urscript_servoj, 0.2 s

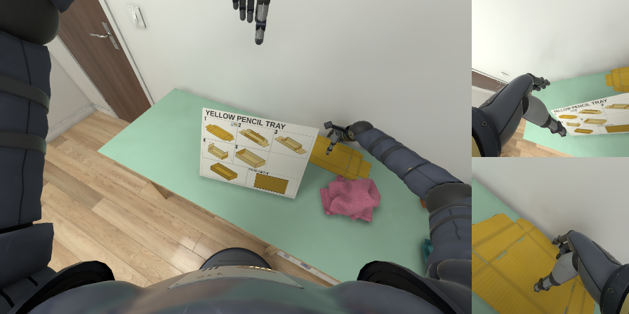R joints 47 50 -59 63 48 -42 40, 643 -449 44, 1 6 -100, 94 -33 -1, 68, tips 17 -10 124, 16 102 125, 6 43 75, -10 40 66, -21 39 59. L joints 117 8 -77 79 -102 99 -111, 537 -43 547, 0 0 -100, -100 0 0, 96, tips 15 12 123, 21 -106 124, 4 -106 125, -13 -107 122, -28 -104 102. Torso joints 753. Base. Head 0 55. Camera 121 0 674, 57 0 -82, 0 -100 0
servoj([0.8156, 0.8704, -1.0213, 1.0995, 0.8359, -0.7415, 0.6950]) # right
rq_move(74) # right
set_thumb([0.017, -0.010, 0.124]) # right
set_index([0.016, 0.102, 0.125]) # right
set_middle([0.006, 0.043, 0.075]) # right
set_ring([-0.010, 0.040, 0.066]) # right
set_little([-0.021, 0.039, 0.059]) # right
servoj([2.0451, 0.1403, -1.3434, 1.3861, -1.7775, 1.7357, -1.9321]) # left
rq_move(0) # left
set_thumb([0.015, 0.012, 0.123]) # left
set_index([0.021, -0.106, 0.124]) # left
set_middle([0.004, -0.106, 0.125]) # left
set_ring([-0.013, -0.107, 0.122]) # left
set_little([-0.028, -0.104, 0.102]) # left
set_torso([0.753])
set_base([0.000, 0.000, 0.0000])
set_head([0.0002, 0.9598])

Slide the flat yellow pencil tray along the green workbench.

servoj([0.7825, 0.9625, -0.9982, 1.0310, 1.1848, -0.6316, 0.3136]) # right
rq_move(67) # right
set_thumb([0.015, -0.012, 0.123]) # right
set_index([0.015, 0.105, 0.124]) # right
set_ring([-0.010, 0.041, 0.066]) # right
set_little([-0.021, 0.039, 0.060]) # right
set_base([0.000, 0.000, -0.0005])
set_head([-0.0019, 0.9585])
